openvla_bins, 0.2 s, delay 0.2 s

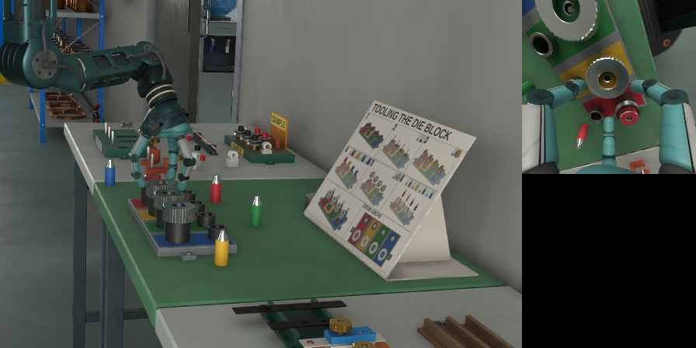R -196 11 1709, -6 97 22, -78 -18 60, 77, tips 0 -47 152, 39 23 152, -41 24 152. Base. Camera 1296, 6 -97 -23

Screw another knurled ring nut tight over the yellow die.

128 128 126 133 54 111 135 128 128 128 128 128 128 128 128 128 128 128 128
